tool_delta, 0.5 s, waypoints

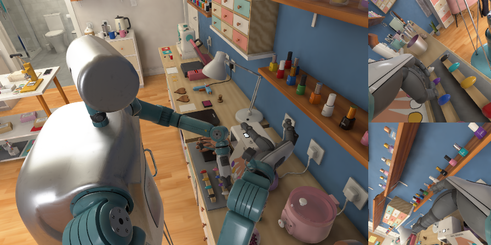R 185 380 484, -7 -14 99, 99 9 9, 96, tips 15 -12 123, 21 106 124, 4 106 125. L 100 821 654, 0 100 -2, -18 2 98, 8, tips 18 -30 107, 18 -64 107, 6 -43 75. Base. Camera 863, -5 59 81, 100 9 0

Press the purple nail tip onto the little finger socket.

R501499499500500500500 L498500516500500500501t500500500i499500500m500500501 B499500500
